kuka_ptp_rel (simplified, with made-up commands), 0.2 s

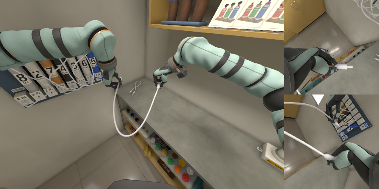R joints 86 51 -55 98 117 -84 28, 479 -49 1238, 3 -4 -100, 46 89 -2, 0, tips 10 36 102, 15 41 103, 5 37 53. L joints 108 64 -80 108 -109 105 -3, 467 142 1262, 64 -36 -68, 49 -48 72, 0, tips 11 -31 104, 20 -45 106, 4 -42 104. Torso joints 362. Base. Head 4 38. Camera 94 6 1503, 77 5 -64, 7 -100 0

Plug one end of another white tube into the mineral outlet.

R: PTP_REL {A1 -0.55, A2 -3.41, A3 0.04, A4 -2.39, A5 0.10, A6 0.72, A7 -3.10}
L: PTP_REL {A1 6.99, A2 1.17, A3 -4.28, A4 -2.04, A5 -1.95, A6 8.03, A7 -6.88}
